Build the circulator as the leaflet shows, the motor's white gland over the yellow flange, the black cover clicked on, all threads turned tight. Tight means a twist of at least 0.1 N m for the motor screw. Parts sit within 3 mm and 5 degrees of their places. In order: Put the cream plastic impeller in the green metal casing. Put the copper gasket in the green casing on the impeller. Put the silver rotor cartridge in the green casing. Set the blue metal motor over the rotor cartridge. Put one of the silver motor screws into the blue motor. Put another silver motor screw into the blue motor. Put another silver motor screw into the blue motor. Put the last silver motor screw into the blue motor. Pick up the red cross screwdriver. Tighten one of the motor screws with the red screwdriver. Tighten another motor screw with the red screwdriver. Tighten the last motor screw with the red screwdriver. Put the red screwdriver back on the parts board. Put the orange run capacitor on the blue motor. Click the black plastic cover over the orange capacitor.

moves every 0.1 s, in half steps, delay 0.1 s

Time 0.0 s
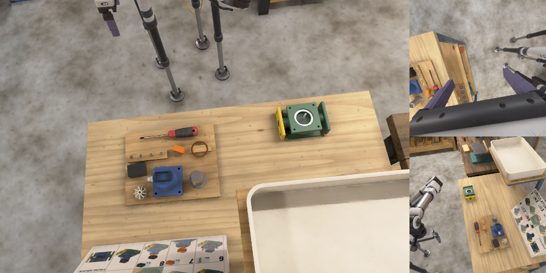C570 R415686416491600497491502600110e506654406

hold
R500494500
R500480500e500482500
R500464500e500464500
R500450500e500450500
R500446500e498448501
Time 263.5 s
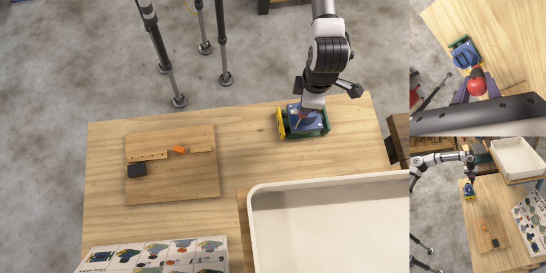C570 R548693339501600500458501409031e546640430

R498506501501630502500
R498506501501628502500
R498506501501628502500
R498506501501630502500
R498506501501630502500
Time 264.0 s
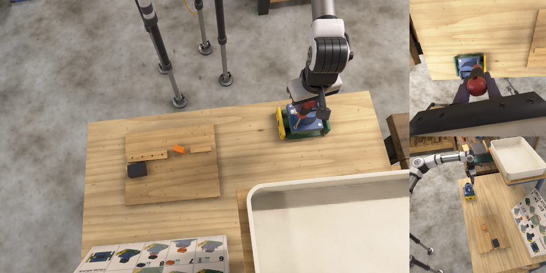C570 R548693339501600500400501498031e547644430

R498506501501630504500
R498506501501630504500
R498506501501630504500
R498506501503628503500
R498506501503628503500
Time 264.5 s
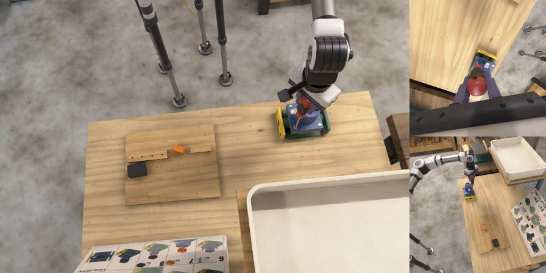C570 R548693340501600500455501589031e548647430

R498506501502630501500
R498506501503630503500
R500506500503630503500
R500506500503618503500
R498500501
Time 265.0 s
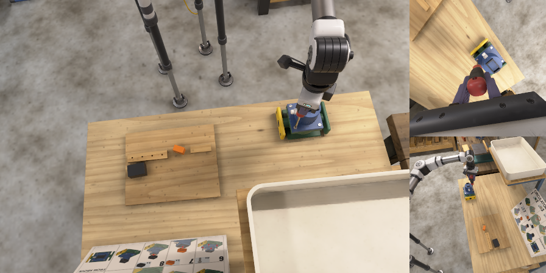C570 R548694339501600500560500580031e548649429

R498494501501504502500
R496492501501440502500
R497494503501400502500
R498498501499380502500
R500500500498376501500
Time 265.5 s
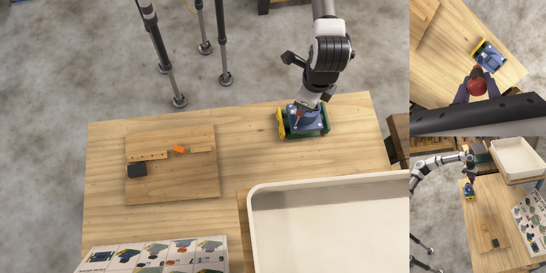C570 R548693340500600501534499594031e548648429

R500498500498376501500
R500498500500376500500
R499500498501376502500
R499500498498376501500
R500500500498376501500
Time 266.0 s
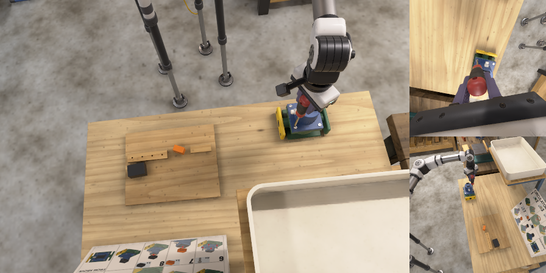C570 R548693339499600501432499573031e547645429

R500498500498376501500
R499498498500376500500
R499500498500376500500
R501500498498376501500
R502498499498376501500
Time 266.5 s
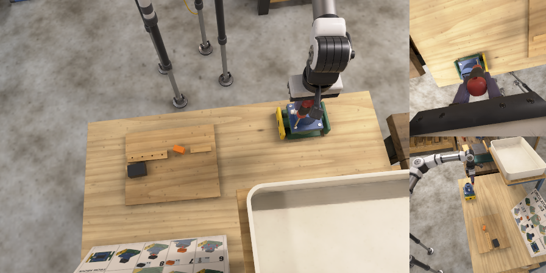C570 R548693339500600500404500473031e546642430

R501500502499376502500
R500500500500376500500e496490499
R502500499500376500500
R502498499500376500500
R502498501498376501500
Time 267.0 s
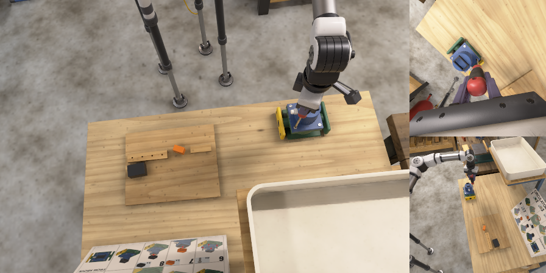C570 R548693339500600500479500402031e545638430

R500498500498376501500
R500500500500376500500
R500500500501384502500
R501506502500424500500
R501510502
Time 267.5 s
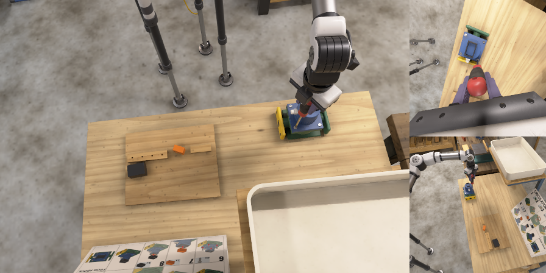C570 R548693339500600500574500433031e543634430

R500510500500496500500
hold
hold
R500506500500550500500
R499506498500600500500
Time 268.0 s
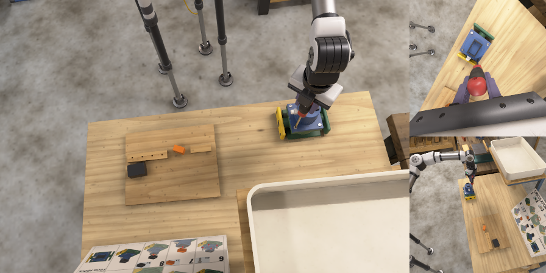C570 R548694339501600500577499436031e544634430

R499506498502626499500
R499506498502628499500
R499506498501630502500
R500506500501630502500
R498506501501630502500
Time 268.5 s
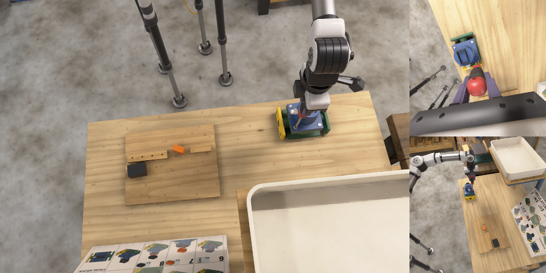C570 R548694339500600501479501402031e545639430

R498506501500628500500
R498506501501628502500
R498506501501630502500
R498506501501630502500
R498506501501630502500
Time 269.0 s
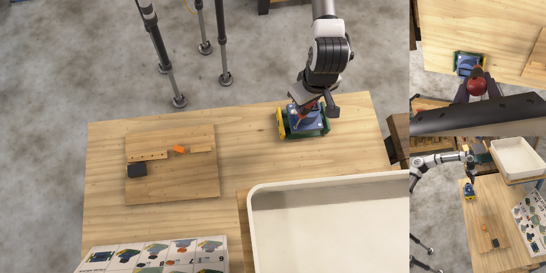C570 R548694339501600500403501476031e547643430

R498506501501630504500
R498506501501630504500
R498506501501630502500
R498506501502630501500
R498506501502630501500
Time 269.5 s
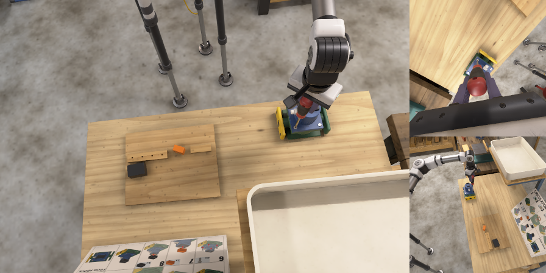C570 R548694340501600500436501577031e548646430

R500508500503630503500
R500508500503630503500
R500508500503628503500
R498508501502628501500
R498506501502620501500
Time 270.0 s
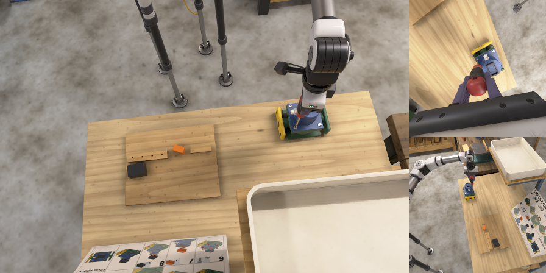C570 R548694339501600500540500591031e548649429

R498500501502568501500
R500494500501502504500
R498494501501440502500
R497494503501400502500
R498498501500382500500
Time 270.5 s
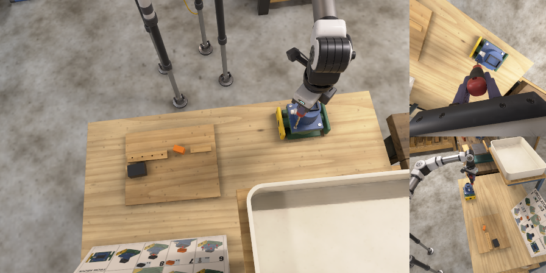C570 R548693339500600500552499585031e548648429

R500500500499376502500
R500500500498376501500
R500500500498376501500
R499500498500376500500
R499500498500376500500
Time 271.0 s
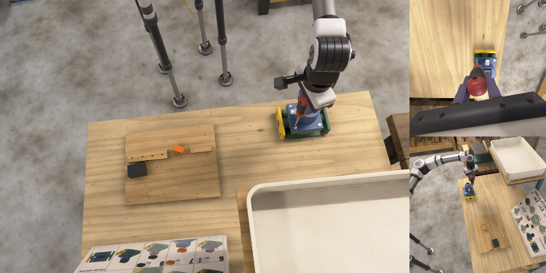C570 R548693339500600500449500586031e547646429

R499498498498376501500
R500498500498376501500
R500500500498376501500
R500500500500376500500
R501498498500376500500e496490501
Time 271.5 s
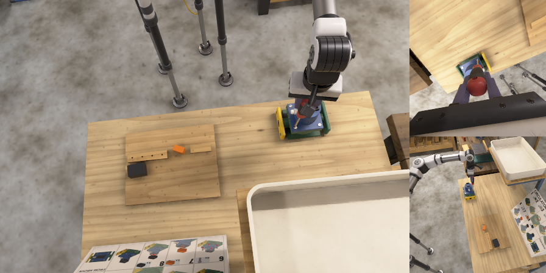C570 R548693339500600500400500495031e547642430

R502500499498376501500
R500500500498376501500
R500498500500376500500
R500498500500376500500
R502500499498376501500
